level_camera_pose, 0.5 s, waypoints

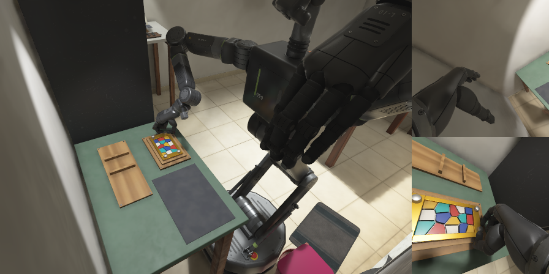R -143 733 866, -3 100 0, -100 -3 -2, 7, tips 18 31 105, 18 62 106, 7 43 72, -10 41 64, -21 39 58. L 133 178 231, 0 100 0, 85 0 52, 96, tips 15 12 123, 21 -106 124, 4 -106 125, -13 -107 122, -28 -104 102. Base. Camera 756, 4 65 76, 100 -6 0
R464683467497600500400497498007t500500500i500500500m500500500r500500500l500500500 L533544308500600500585500552096t500500500i500500500m500500500r500500500l500500500 B500500500

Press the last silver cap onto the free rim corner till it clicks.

R465680467497600500400497498010t500498501i499503502m500500503r500500503l500500502
